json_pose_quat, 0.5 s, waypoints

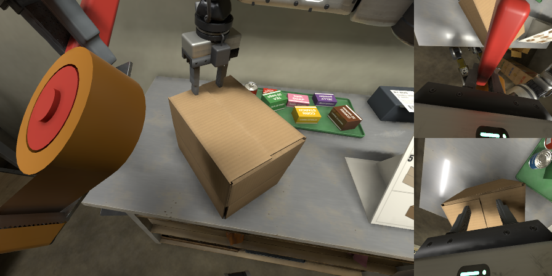R 504 -53 1028, 7 7 -100, 40 -91 -3, 58. L 332 97 1187, -14 -41 -90, -32 -84 43, 22. Base. Head -6 50. Camera 116 -8 1292, 64 -7 -77, -11 -99 0
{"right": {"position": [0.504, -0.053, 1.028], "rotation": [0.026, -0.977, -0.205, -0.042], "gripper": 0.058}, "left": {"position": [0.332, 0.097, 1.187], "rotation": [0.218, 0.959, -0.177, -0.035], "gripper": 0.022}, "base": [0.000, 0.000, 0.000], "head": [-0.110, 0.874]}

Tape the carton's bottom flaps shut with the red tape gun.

{"right": {"position": [0.504, -0.054, 1.022], "rotation": [0.026, -0.978, -0.204, -0.041]}, "left": {"position": [0.280, -0.021, 1.183], "rotation": [0.280, 0.873, -0.370, 0.151], "gripper": 0.000}, "head": [-0.107, 0.872]}
